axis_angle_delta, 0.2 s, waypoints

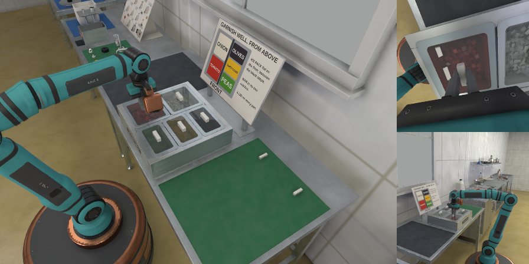R 399 211 130, 0 0 -100, 95 30 0, 15. Base. Camera 430 -716 887, 15 68 -72, 98 -22 0

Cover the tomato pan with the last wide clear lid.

position: 0.0 0.0 -0.7; gripper: 0.0
base: 0.0 0.0 0.0
